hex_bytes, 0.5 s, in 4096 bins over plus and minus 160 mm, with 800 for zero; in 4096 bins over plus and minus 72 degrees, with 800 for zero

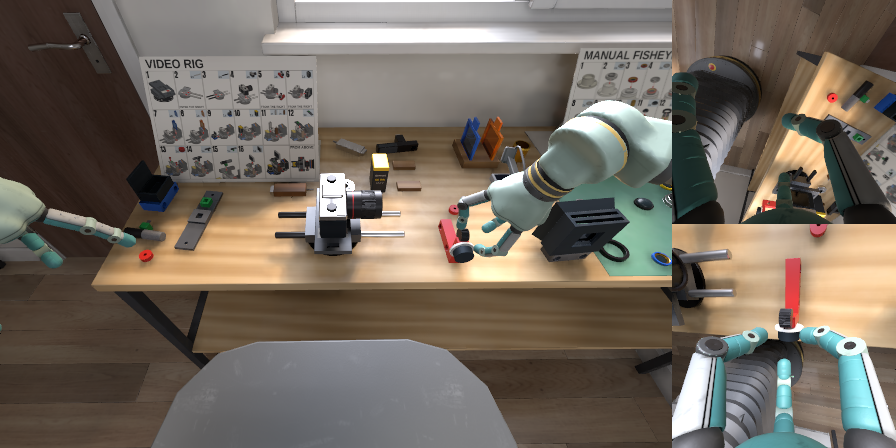R 262 446 361, -21 96 19, 83 28 -48, 43, tips 0 -30 147, 25 14 147, -25 15 147. L -404 375 246, 0 100 0, -78 0 63, 120, tips 0 6 145, 86 -49 137, -86 -49 138. Base. Head -1 49. Camera 566, 0 76 65, 100 0 0

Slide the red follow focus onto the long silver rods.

7FF83A95880480D802B1E80080080080080080080080080080080080080080080027C800800800800800800800800800800800800800800
